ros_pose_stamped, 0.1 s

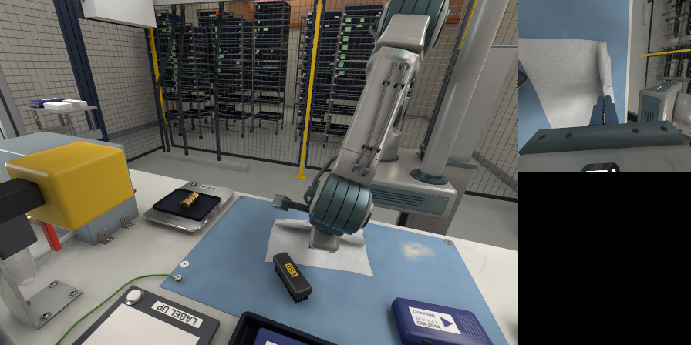R 186 427 40, 13 -68 -72, 8 -72 69, 2. Camera 167 887 379, 31 -85 -42, -94 -35 2
pose: {position: {x: 0.1857, y: 0.4270, z: 0.0398}, orientation: {x: 0.926, y: 0.062, z: 0.045, w: 0.370}}
gripper: {position: 0.0020}

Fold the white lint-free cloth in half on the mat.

pose: {position: {x: 0.1796, y: 0.4606, z: 0.0354}, orientation: {x: 0.943, y: 0.063, z: 0.039, w: 0.324}}
gripper: {position: 0.0049}
